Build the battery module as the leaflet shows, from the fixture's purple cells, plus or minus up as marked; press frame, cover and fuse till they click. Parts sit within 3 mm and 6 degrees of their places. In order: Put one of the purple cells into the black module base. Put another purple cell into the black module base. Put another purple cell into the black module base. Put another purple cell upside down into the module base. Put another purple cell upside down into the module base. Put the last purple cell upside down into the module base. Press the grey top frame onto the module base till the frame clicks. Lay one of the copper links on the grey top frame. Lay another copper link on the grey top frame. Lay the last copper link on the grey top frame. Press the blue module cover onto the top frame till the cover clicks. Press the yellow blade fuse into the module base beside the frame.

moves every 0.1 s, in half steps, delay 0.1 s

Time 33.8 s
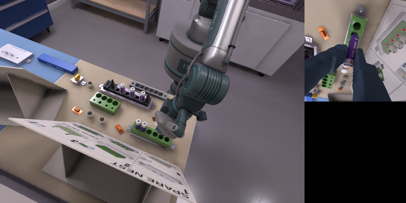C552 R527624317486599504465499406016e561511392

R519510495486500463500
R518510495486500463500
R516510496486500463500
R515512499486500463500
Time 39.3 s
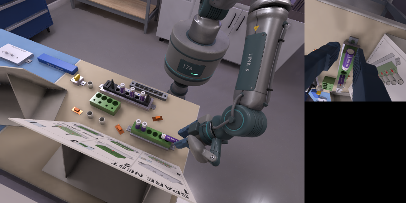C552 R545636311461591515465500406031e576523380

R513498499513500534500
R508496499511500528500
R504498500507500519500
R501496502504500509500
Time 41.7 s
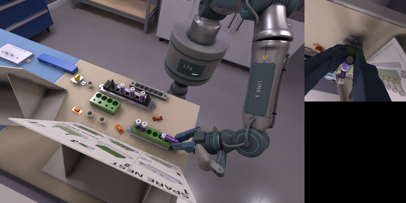C552 R542642312440577522466500406017e583534374

R501498502500500500493
R501498502500500500504
hold
hold
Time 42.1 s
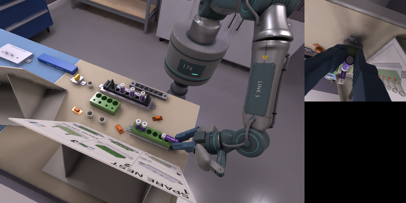C552 R543642312440577522466500406017e583534374

hold
R498478505
R495460508499500496500
R488454519495500485500
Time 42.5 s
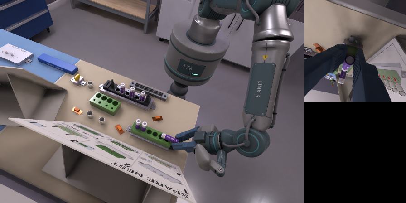C552 R542641312440577522466500406017e583533374

R480460533490502474500
R472464540488502466500
R471466543487500464500
R473466542487500464500
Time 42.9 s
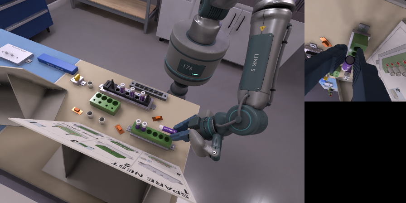C552 R539633318453587517465500406017e577519382

R475466541487500464500
R473466542487502464500
R473468542487502464500
R473468542487500464500
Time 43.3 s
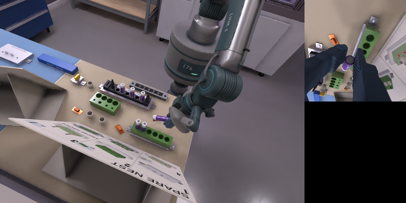C552 R533626326477597508465500406017e567506395

R473468542486500465500
R472468545486500464500
R472468545486500465500
R474470544488500464500
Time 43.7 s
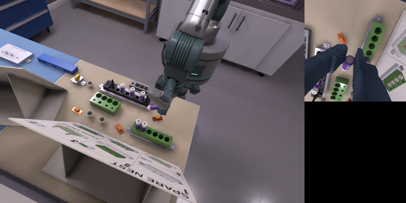C552 R527620335503600498465499406017e557499406

R475468542488500464500
R473472542486500465500
R474476544486500465500
R474484544486498465500
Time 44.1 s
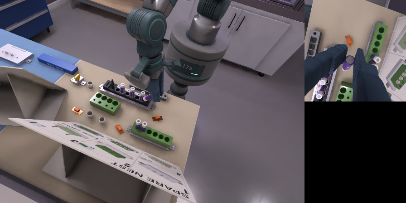C552 R521614344528595489465500406017e548497414

R474490544486498465500
R472500545486500464500
R472506545487500466500
R472510545487500466500
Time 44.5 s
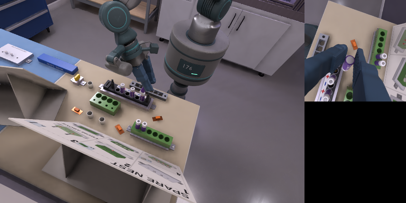C552 R514612353552583480465499406017e535501419

R476512543488500468500
R481510535490500474500
R490506523494500483500
R496502512497500493500
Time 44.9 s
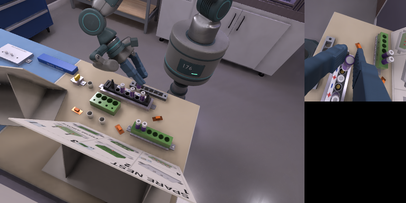C552 R508615361569567474465499406017e523510422

hold
R503498501
hold
hold
hold
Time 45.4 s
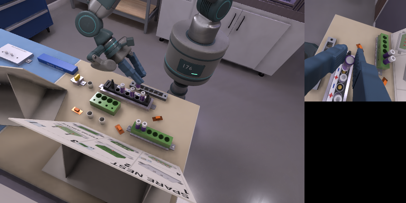C552 R507615362572564473465500406017e521512422

R504496500
R506496500
hold
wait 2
R503510501498500501500
